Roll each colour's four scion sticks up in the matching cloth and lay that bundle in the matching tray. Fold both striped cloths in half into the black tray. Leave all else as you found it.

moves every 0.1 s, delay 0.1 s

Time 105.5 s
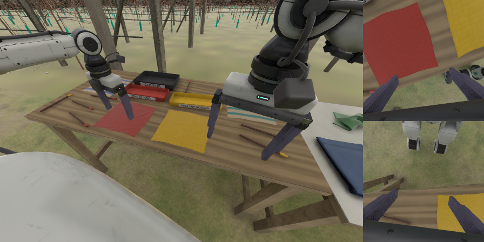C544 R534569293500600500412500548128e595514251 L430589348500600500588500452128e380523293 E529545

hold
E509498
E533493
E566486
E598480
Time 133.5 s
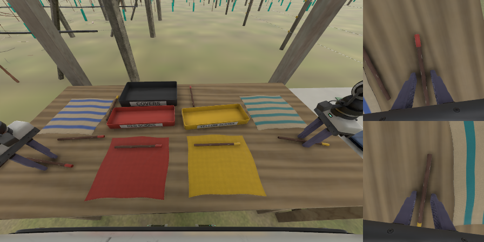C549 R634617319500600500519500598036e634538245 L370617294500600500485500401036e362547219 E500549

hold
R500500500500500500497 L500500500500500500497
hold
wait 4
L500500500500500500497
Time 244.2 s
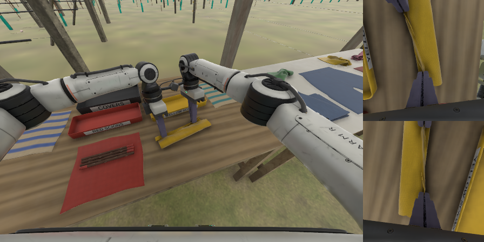C549 R514615347512597477456526586002e545543298 L479612323512597477544474414002e411544294 E500549

hold
R500500501501500501510 L499500500501500501510
R499501502502500501500 L499500501502500501500
R499501503503500501500 L499500502502500502500
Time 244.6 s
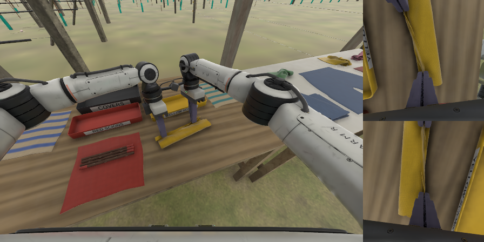C549 R514615347511597478456524586010e547543299 L479612324511597479544476414002e410543294 E500549

R498501503503500501508 L499500503503500502515
R498500503502500502500 L499500503503501501500
R498501503503500502500 L498500504503500501500
R498502503504500502500 L497501505504499502500
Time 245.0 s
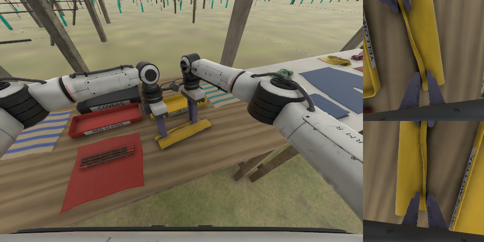C549 R513615349509598483455519587018e551543299 L478612325509598483545481413017e410543294 E500549

R498502503505499503500 L497502506504499502500
R497502504506499503500 L497503506505499502500
R498502504506499503500 L497503507505499503500
R498501503505499503500 L497504506504499503500
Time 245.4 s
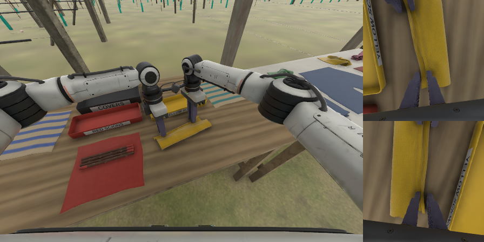C549 R512616350505600492453510588018e558544300 L477613328505599490547489412017e410542294 E500549

R498500504504499502500 L497504506503499502500
R498500504503499502500 L497504505503499501500
R498500503502499502500 L497505505503499501500
R498501504502499502500 L497504506503500502500e500497500
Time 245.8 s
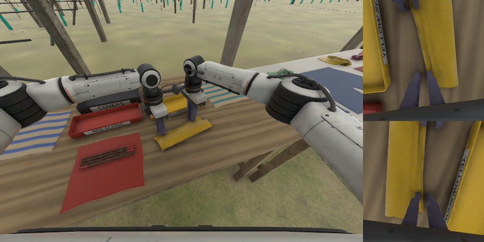C549 R511616352501600497452503587018e562544300 L475616331503600495548495413017e410542294 E500549

R497501505502499501500 L496503507503500502500e501495501
R496500506502500501500 L496501508
R495499507 L495501509502500501500
R496499507501500500500 L495501509
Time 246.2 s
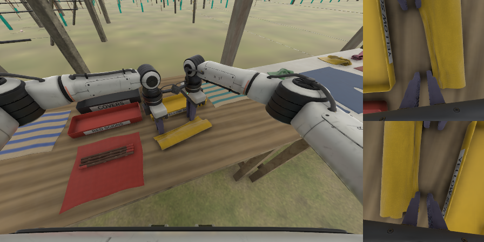C549 R510616354500600499451501587018e560544300 L473616334501600499548498413017e410540294 E500549

R497500506501500500507 L496501507501500501507
R499498505 L497499504
R501496504500500500514 L497495501501500500515
R505491503 L497490499
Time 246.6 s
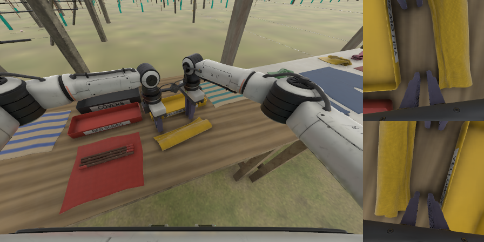C549 R509615357500600500451500587032e558543300 L472614336500600500549500413032e410540294 E500549

R507487502500500500508 L498487498500500500508
R510483502 L499483496
R511482501 L499482495
R507488501 L499488496
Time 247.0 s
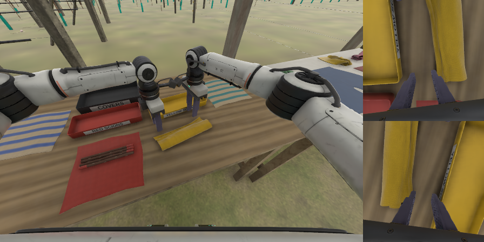C549 R513608358500600500451500587040e561539300 L471608334500600500548500413040e408537293 E500549

hold
R500500500500500500500
hold
hold
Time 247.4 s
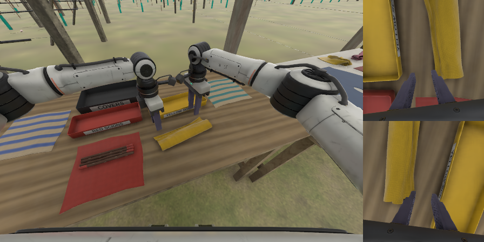C549 R514607358500600500451500587040e562539300 L471607334500600500549500413040e408536293 E500549

R510497495500500500523 L503497492500500500523
R520494491500500500540 L505494484500500500540
R524494489500501500540 L507493481500500500540
R521496489500501500540 L507496482500500500540
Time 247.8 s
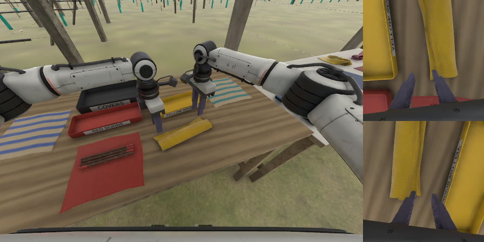C549 R521605354500600500452500588060e572538299 L473605328500600500548500413065e407536293 E500549

R517498489500500500539 L506499483500500500535
R515500488 L505500483
R514503488 L506502484e499498500
R512505488 L506505485
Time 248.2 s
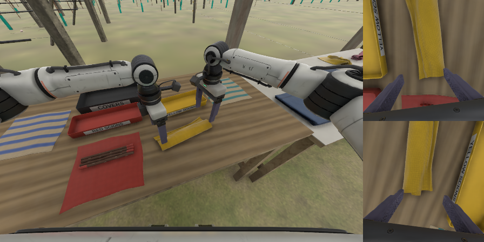C549 R528605349500600501452499588099e582539297 L476605321500600500548500413100e406536292 E500549

R511508488 L506508485
R509510488499500500500 L505510486
R505506492 L504506492
hold
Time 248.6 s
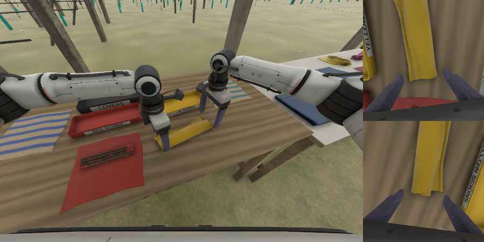C549 R532609345500600500452500588099e588540295 L478609315500600500548500413100e406537293 E500549

hold
hold
hold
R500509500 L502509501
R500518500 L503517502
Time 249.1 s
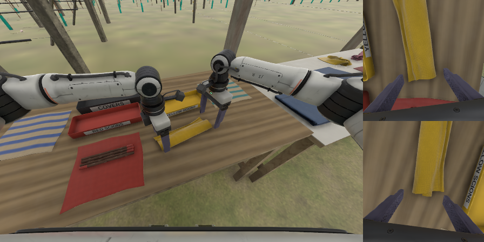C549 R531609345500600500452500588099e588541295 L478609315500600500548500413100e407538293 E500549

R500518500 L503517502
R500513500 L501513501
R500509500 L500510500
R500506501 L500506500
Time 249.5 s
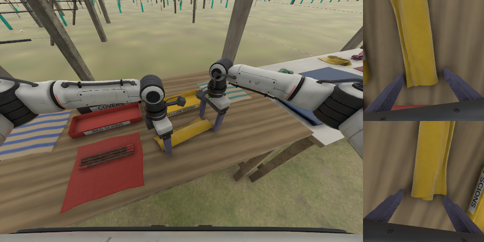C549 R532616345500600500452500588099e587544294 L479616316500600500548500413100e408541293 E500549

R500503500 L501503500
hold
hold
hold
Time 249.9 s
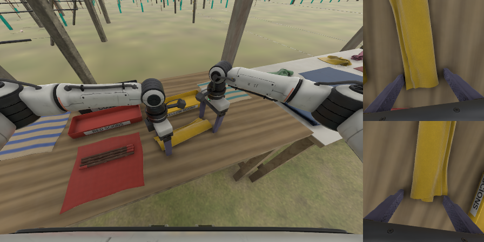C549 R531617345500600500452500588100e587544294 L479617316500600500548500412100e408542293 E500549

R500501500500500500490 L500500500500500500490
hold
L500500499
hold
hold
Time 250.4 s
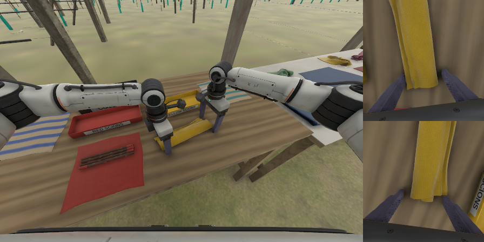C549 R531617345500600500452500588090e587544294 L479617316500600500548500412090e408542293 E500549

hold
R500500499500500500490 L500500500500500500490
R501500499
hold
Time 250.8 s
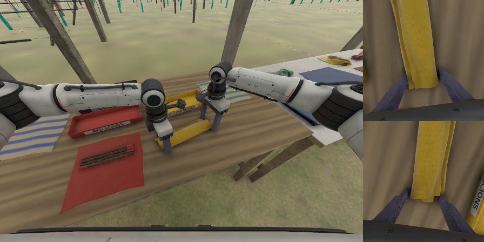C549 R532617344500600500452499588080e588544294 L479617316500600500548500413080e408542293 E500549

hold
R500500500500500500490 L500500500500500500490
hold
R500500500500500500490 L501500499500500500490
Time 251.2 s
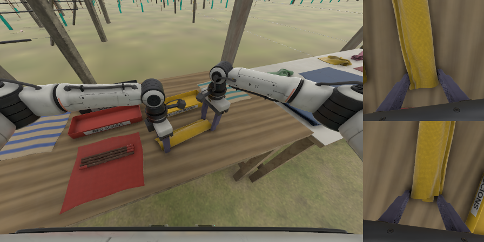C549 R532617344500600500452499588070e588544294 L479617316500600500548500413070e408542293 E500549

R500500499
hold
hold
hold
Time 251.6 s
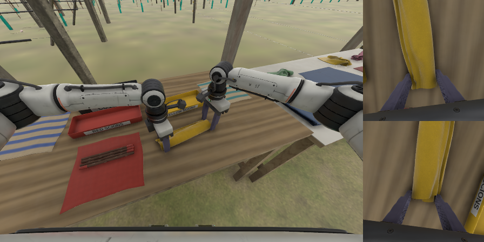C549 R532617344500600500452499588060e588544294 L479617315500600500548500412060e408542293 E500549

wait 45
R500500500500500500490 L500500500500500500490
hold
hold
hold
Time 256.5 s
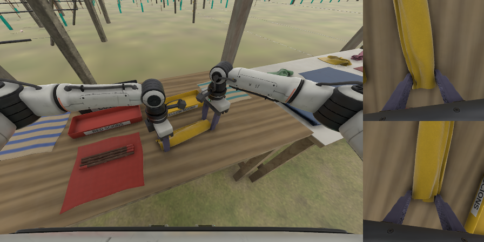C549 R532617344500600500452499588050e588544294 L479617315500600500548500412050e408542293 E500549

hold
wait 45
R500500500499500500490 L500500499500500500490
hold
R500500499
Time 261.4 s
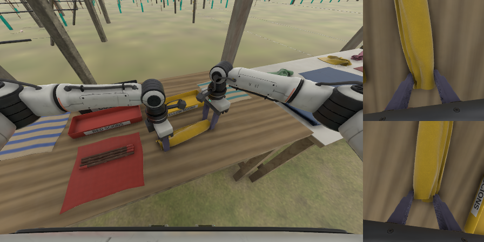C549 R532617344500600500452500588050e588544294 L479617315500600500548500412042e408542293 E500549

hold
R501501500 L500500500500500500497
hold
hold
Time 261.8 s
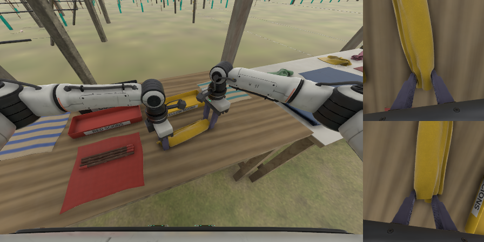C549 R532617344500600500452500588040e588544294 L479617315500600500548500412038e408542293 E500549

R500500500500500500490 L500500500500500500490
L500500500500500500490
hold
hold
R500500500500500500490 L500500500500500500490
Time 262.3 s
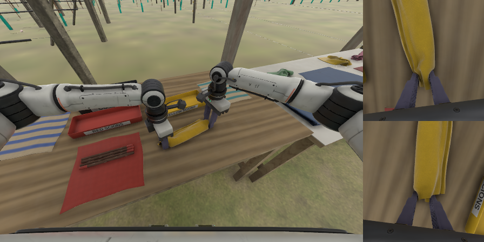C549 R532617344500600500452500588030e588544294 L479617315500600500548500412028e408542293 E500549

L500500500500500500490
hold
hold
R500499500500500500490 L501500500500500500491
hold
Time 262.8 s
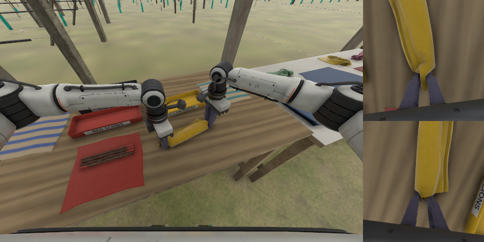C549 R532617344500600500452500588011e588544294 L479617315500600500548500412010e408542293 E500549

R500500499
hold
L500500499
R500500500500500500495 L500500499500500500495
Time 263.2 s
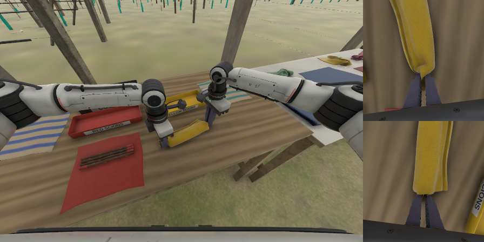C549 R532617344500600500452500588010e588544294 L480617315500600500548500412009e408542293 E500549

R500500500500500500495
hold
hold
hold
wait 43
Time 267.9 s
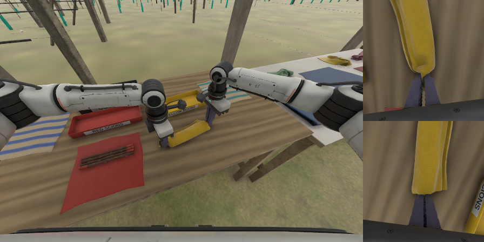C549 R532617344500600500452500588002e588544294 L480617315500600500548500413006e408542293 E500549

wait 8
R500500500500500500517
hold
hold
hold
hold
hold
hold
hold
R502494502500500501506
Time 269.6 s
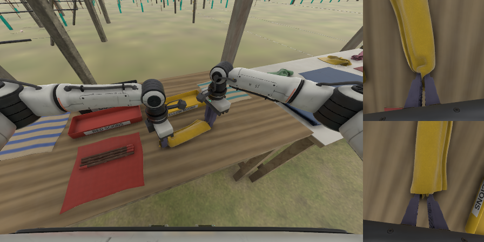C549 R532617344500600500452500588019e588544294 L480617315500600500548500413006e408542293 E500549

R505487503499500502517 L500499500
R504484502499500502500
R501484501499500502540 L500498501
R498482499498500503530 L500495501
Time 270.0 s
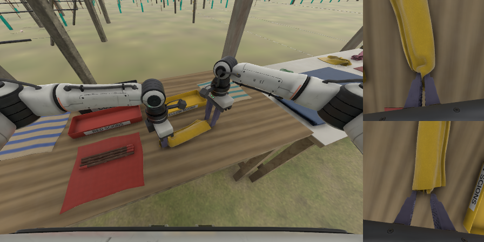C549 R533612345497600499452500588047e590542294 L480617315500600500548500412006e408542293 E500549

R495481498498500504538 L500493500
R492483497498500504500 L501492500
R490486496498500503500 L501490500
R484491493497500504500 L501489500
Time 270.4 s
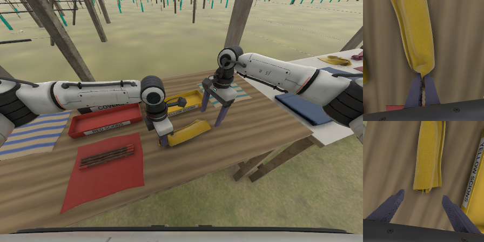C549 R530603343491599495452500588095e590540294 L480613315500600500548500413006e408540293 E500549

R478496489497500505500 L501489501
R475499487497500505500 L501489501
R475499487498500505500 L501490501e501490501
R481501490498500504500 L501492501e501491501
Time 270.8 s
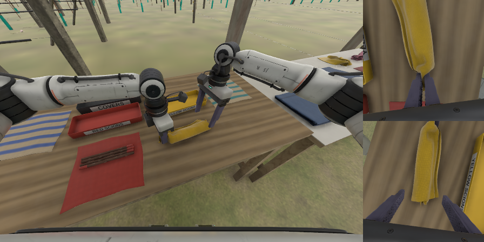C549 R521602339485598491452500588095e587541295 L480609315500600500548500412006e408537294 E500549

R488505493 L501493500e500496501
R492512496 L501494500
R495516497 L500496500
R498511499
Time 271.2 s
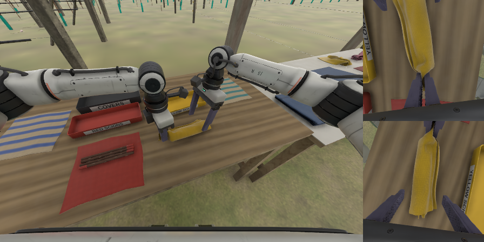C549 R516606336482598490452500588095e586543295 L481606315500600500548500412006e409535294 E500549

hold
L500500500
hold
R500501500
R499506499
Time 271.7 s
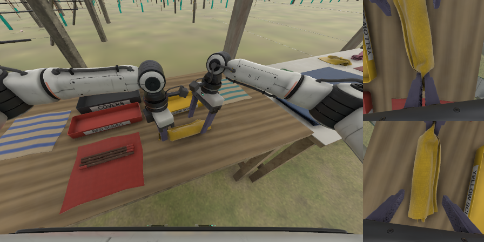C549 R515607336482598490452500588095e586544295 L481605316500600500548500413006e409535294 E500549

R497512498
R496513498
R497512499
R498510499
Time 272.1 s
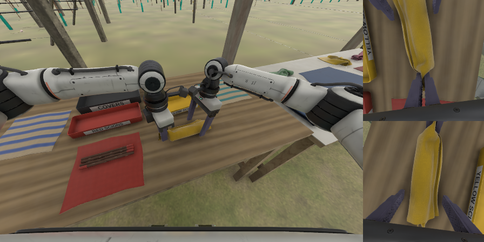C549 R514613335482598490452500588095e585546295 L481605316500600500548500413006e409535294 E500549

R498509499
R499507499
R499506500
R500503500
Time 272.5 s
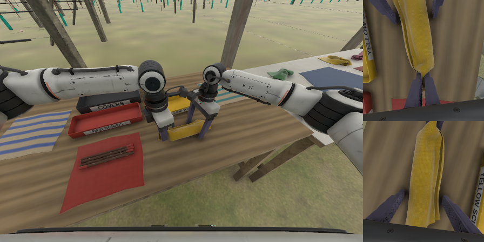C549 R513616335482598490452500588095e585548295 L481605316500600500548500413006e409535294 E500549

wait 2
R500500500
R500500500500500500488
hold
R501500499500500500476
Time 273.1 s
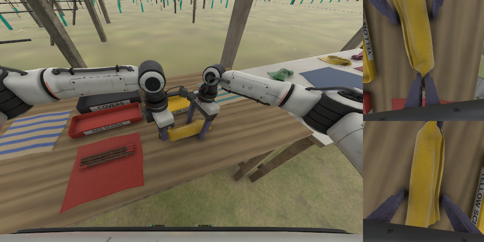C549 R514616335482598490452500588081e585548295 L481605316500600500548500413006e409535294 E500549

hold
R501500499
R500500499500500500488
R500500499
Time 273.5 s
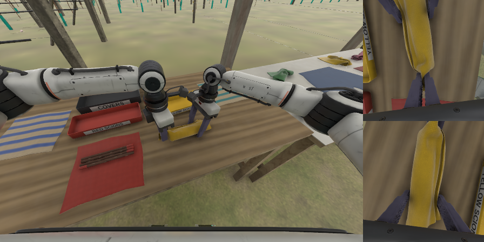C549 R514616334482598490452500588059e585548295 L481605316500600500548500413006e409535294 E500549

R500500499
hold
hold
R500500500500500500490
R500500499500500500490
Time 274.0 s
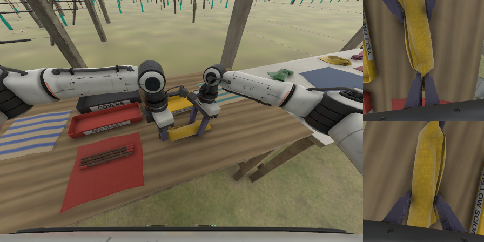C549 R514616334482598490452500588050e585548294 L481605316500600500548500413006e409535294 E500549

R500500499500500500497
hold
hold
hold
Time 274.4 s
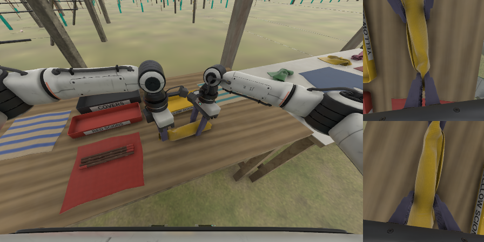C549 R514616334482598490452500588047e586548294 L481605316500600500548500413006e409535294 E500549

R500500500500500500490
R501500500500500500490
R501500499500500500497
hold
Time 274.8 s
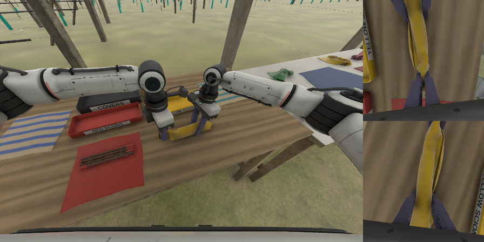C549 R514616333482598490452500588037e586548294 L481605316500600500548500413006e409535294 E500549

R500500500
hold
R500500500500500500490
hold
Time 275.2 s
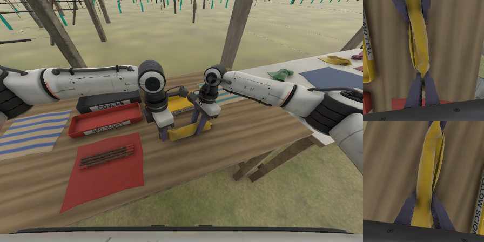C549 R514616333482598490452500588026e586548294 L481605316500600500548500413006e409535294 E500549

R500500500500500500497
hold
R500500500500500500490
R500500500500500500490
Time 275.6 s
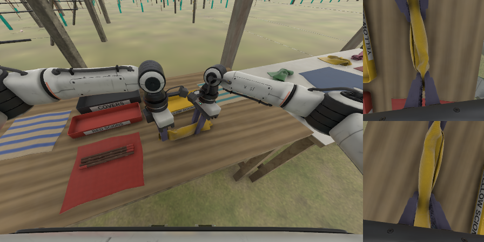C549 R514616333482598490452500588017e586548294 L481605316500600500548500413006e409535294 E500549

R501501499500500500493
hold
hold
R500501500500500500492
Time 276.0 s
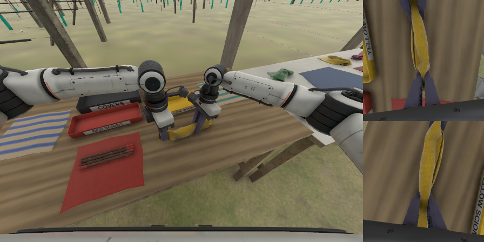C549 R514616333482598490452500588015e586548294 L481605316500600500548500413006e409535294 E500549

R500501500500500500492
hold
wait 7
R500495501501500498500 L500498500
R501490502502500496500 L500497501
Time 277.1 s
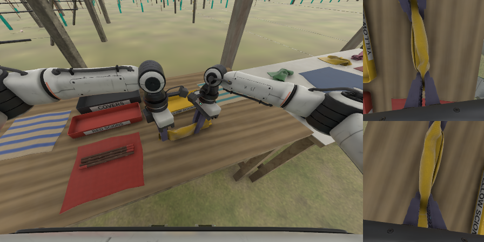C549 R514616333482598490452500588015e586548294 L481605316500600500548500413006e409535294 E500549

R501487502503500494500 L500496501
R501486503504500494500e494485504 L500495502
R499484508505500497500 L498493507502501501500
R498483514505501499500 L496492513504501502500
